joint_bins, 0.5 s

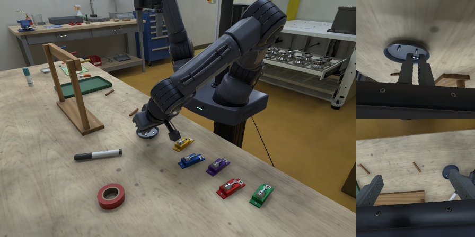R joints -40 22 5 73 -16 100 45, 377 -16 309, 0 0 -100, 0 100 0, 110. L joints 21 43 20 83 5 59 -101, 531 154 28, -3 -62 -78, 100 -5 0, 8. Torso joints 468. Camera 843 700 434, -55 -66 -50, -77 64 -1

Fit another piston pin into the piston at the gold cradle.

128 128 128 128 128 128 128 255 129 130 128 129 128 126 126 21 128
